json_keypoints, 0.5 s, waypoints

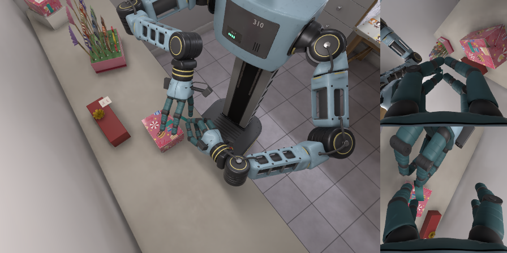R 492 24 1105, 51 27 -82, 79 24 57, 112, tips 19 -66 131, 19 66 131, -19 66 131, -19 -62 133. L 449 51 1049, -24 -93 -29, 60 8 -79, 0, tips 19 8 130, 19 -6 130, -19 -8 131, -19 6 130. Base. Camera 683 261 1680, -31 -30 -90, -67 75 -2
{"right": {"points": [431.2, -8.4, 1202.7, 440.6, 7.8, 1067.1, 544.2, 39.6, 1142.0], "thumb": [18.7, -66.0, 131.4], "index": [18.6, 66.2, 130.9], "middle": [-18.6, 66.1, 130.9], "ring": [-18.6, -62.2, 132.6]}, "left": {"points": [478.8, 162.0, 1082.7, 455.5, 51.6, 1040.6, 443.4, 49.9, 1056.4], "thumb": [18.6, 8.0, 130.3], "index": [18.6, -5.9, 129.7], "middle": [-18.6, -8.4, 130.7], "ring": [-18.6, 5.9, 130.0]}, "base": [0.0, 0.0, 0.000]}

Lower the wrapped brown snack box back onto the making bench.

{"right": {"points": [425.7, -25.1, 1207.6, 434.9, -9.4, 1071.9, 538.5, 22.8, 1146.5], "thumb": [18.7, -65.9, 131.4], "index": [18.6, 66.4, 130.5], "ring": [-18.6, -66.3, 131.4]}, "left": {"points": [478.9, 163.6, 1082.2, 455.9, 53.2, 1040.1, 443.8, 51.5, 1056.0], "thumb": [18.6, 6.9, 130.0], "index": [18.6, -4.5, 129.2], "middle": [-18.6, -4.3, 128.8], "ring": [-18.6, 3.2, 128.8]}}
